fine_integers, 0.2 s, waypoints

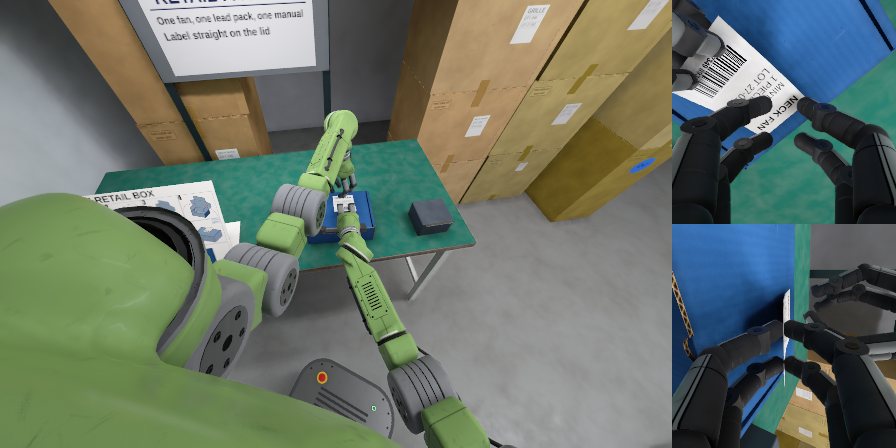R 584 240 125, 78 46 -42, 36 22 91, 0, tips 19 -7 146, 18 7 147, -18 6 147, -18 -7 146. L 657 295 135, -1 0 -100, 25 97 -1, 20, tips 18 18 146, 18 -18 146, -18 -18 146, -18 18 147. Base. Camera 100 34 787, 52 26 -82, 44 -90 0
58423,23978,12531,11246,19785,12556,0,1852,-651,14644,1842,668,14657,-1842,622,14655,-1842,-734,14620,65738,29538,13519,-3985,-31046,74,2012,1834,1810,14615,1842,-1802,14629,-1842,-1790,14636,-1842,1776,14654,0,0,0

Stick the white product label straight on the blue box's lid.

58458,24020,12354,11338,19933,12404,0,1852,-348,14515,1842,160,14443,-1842,116,14440,-1842,-308,14473,66180,28638,11476,-4001,-31173,27,2041,1835,1820,14615,1842,-1834,14639,-1842,-1821,14646,-1842,1807,14663,19,-13,-1
